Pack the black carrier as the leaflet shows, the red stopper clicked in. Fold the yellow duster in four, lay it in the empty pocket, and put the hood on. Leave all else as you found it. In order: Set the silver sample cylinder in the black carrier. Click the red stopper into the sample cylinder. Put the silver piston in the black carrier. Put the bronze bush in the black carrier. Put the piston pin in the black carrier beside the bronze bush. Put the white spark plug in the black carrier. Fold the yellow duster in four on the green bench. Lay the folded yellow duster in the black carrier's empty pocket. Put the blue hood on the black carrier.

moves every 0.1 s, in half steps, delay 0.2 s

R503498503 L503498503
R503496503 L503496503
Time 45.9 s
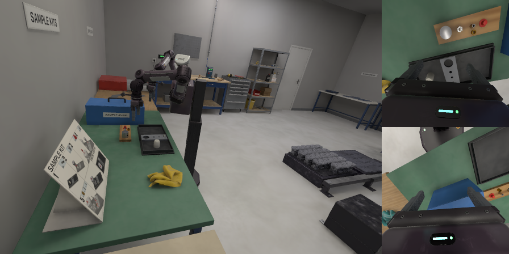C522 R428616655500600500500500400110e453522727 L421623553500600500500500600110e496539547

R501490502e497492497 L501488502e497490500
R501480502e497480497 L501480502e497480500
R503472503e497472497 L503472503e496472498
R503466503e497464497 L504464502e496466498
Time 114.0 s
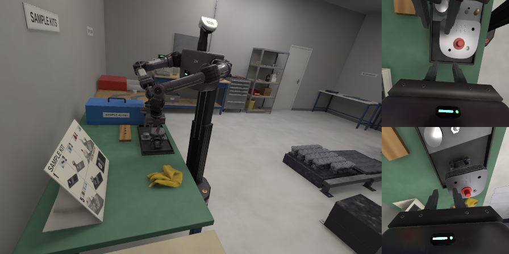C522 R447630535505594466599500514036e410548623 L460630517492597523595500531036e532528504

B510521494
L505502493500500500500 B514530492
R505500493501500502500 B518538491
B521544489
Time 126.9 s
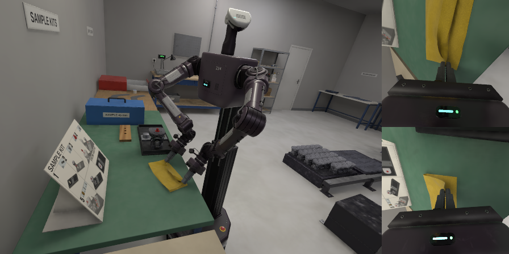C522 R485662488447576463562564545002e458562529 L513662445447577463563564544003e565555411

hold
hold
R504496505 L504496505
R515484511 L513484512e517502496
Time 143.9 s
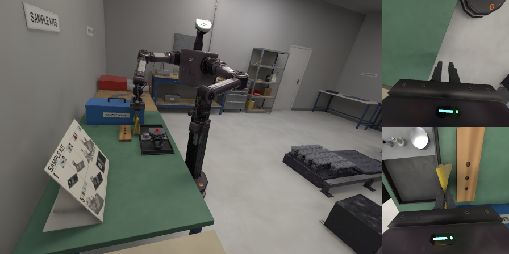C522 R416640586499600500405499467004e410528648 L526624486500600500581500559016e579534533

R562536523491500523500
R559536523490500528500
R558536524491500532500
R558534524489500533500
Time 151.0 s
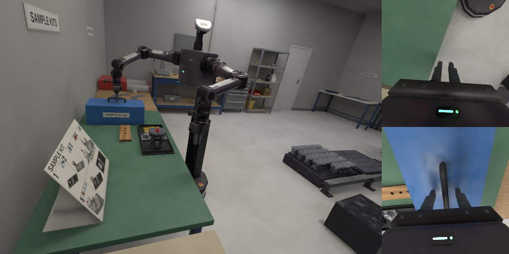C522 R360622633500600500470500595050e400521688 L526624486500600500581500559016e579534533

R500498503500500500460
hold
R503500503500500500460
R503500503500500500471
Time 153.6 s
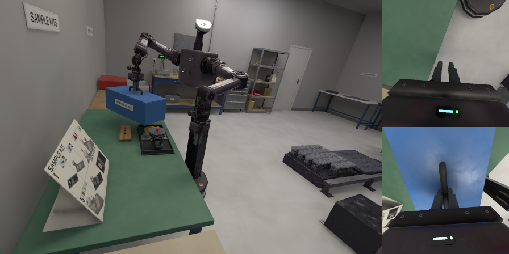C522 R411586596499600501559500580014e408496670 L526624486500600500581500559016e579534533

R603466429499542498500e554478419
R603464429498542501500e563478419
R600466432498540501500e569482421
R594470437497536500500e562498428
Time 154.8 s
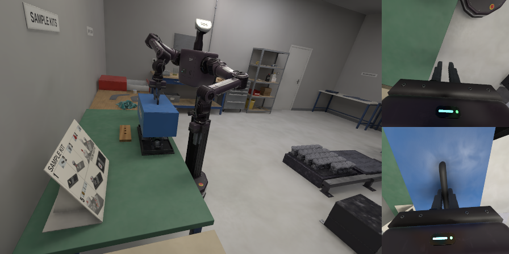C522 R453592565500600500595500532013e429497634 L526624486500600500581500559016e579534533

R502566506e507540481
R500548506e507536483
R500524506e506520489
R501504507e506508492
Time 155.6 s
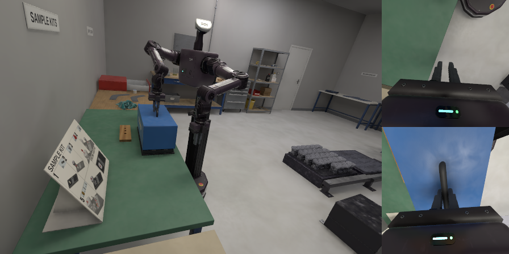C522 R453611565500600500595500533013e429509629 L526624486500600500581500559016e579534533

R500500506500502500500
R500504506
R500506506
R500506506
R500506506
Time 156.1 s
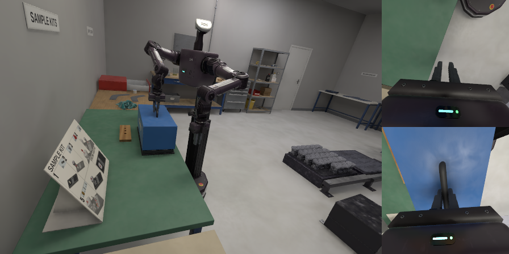C522 R453613566500600500595500532013e429510629 L526625486500600500581500559016e579534533

R501506504
R501506504
R501506504
R501506504
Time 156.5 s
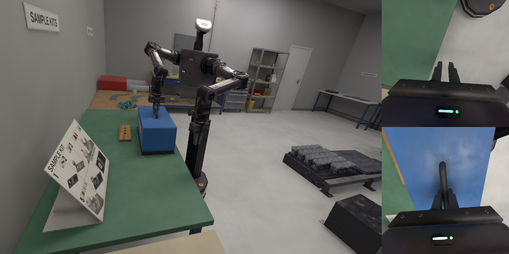C522 R453615566500600500595500532013e429511629 L526624486500600500581500559016e579534533

R501506504
R501504504
R500504503
R500506503
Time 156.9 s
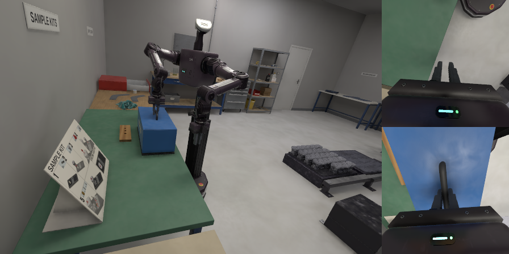C522 R453618566500600500595500532013e429513628 L526625486500600500581500559016e579534533

R500506506
hold
hold
R501494504
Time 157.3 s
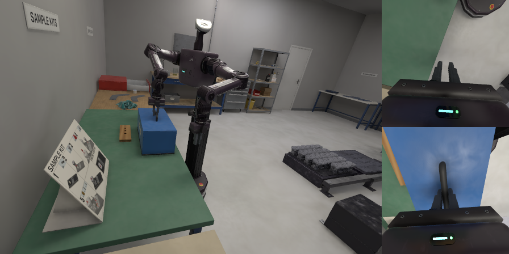C522 R453620566500600500595500532014e429514628 L526624486500600500581500559016e579534533

hold
hold
hold
R500498503500500500526
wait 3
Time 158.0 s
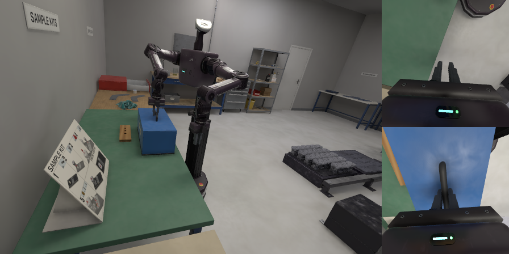C522 R453620566500600500595500532013e429514628 L526624486500600500581500559016e579534533

hold
hold
R501492504
R502472506
R504448507
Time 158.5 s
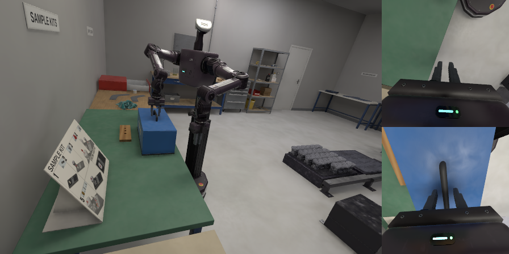C522 R453620566500600500595500532039e429514628 L526625486500600500581500559016e579534533

R510426512
R524418522500500500540
R540426537e500452516
R549442545e500464513
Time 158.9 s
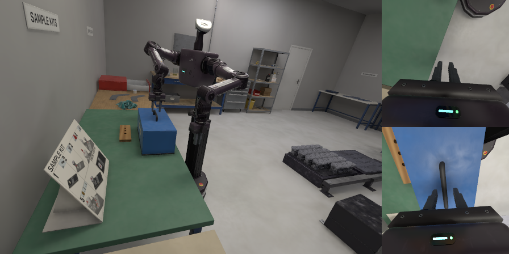C522 R454609567500600500595500532039e428509630 L526625486500600500581500559016e579534533

R541458538e501480507
R528474526
hold
R502498506
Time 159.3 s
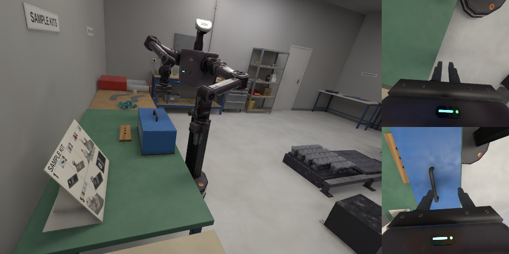C522 R463596574500600500595501532069e426500634 L526624486500600500581500559016e579534533

hold
hold
hold
hold
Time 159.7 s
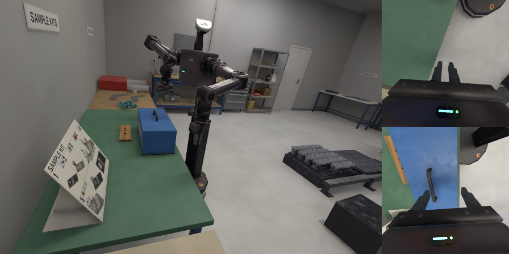C522 R464595575500600500595500532079e426500634 L526625486500600501581500559016e579534533

hold
hold
hold
hold
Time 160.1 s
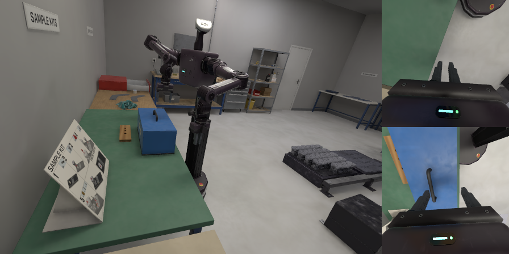C522 R464595575500600500595500532079e426500634 L526624486500600500581500559016e579534533

hold
hold
hold
hold
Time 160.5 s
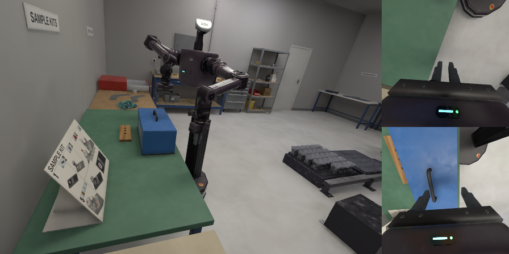C522 R464595575500600500595500532079e426500634 L526625486500600500581500559016e579534533

hold
hold
hold
hold
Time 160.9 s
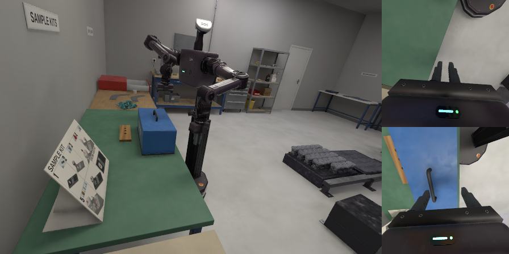C522 R464595575500600500595500532079e426500634 L526624486500600500581500559016e579534533

done
